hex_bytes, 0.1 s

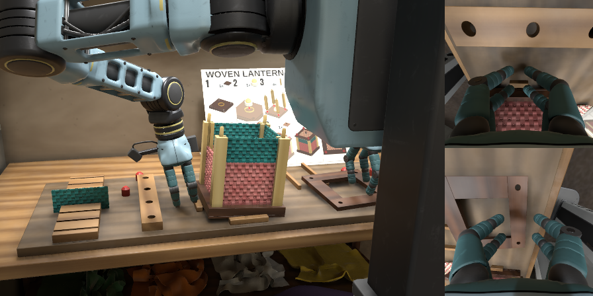R 317 345 908, -1 100 2, 33 2 -94, 46, tips 19 -31 131, 19 31 131, -19 31 131, -19 -31 131. L -80 364 875, 17 98 4, -22 0 98, 15, tips 18 16 131, 19 -15 131, -19 -15 131, -19 16 131. Base. Camera 414, 0 28 96, 100 0 0

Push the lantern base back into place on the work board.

80080080080080080097A8008008008008008008008008008008008007EB801808800800800DDD800800800800800800800800800800800800800800800
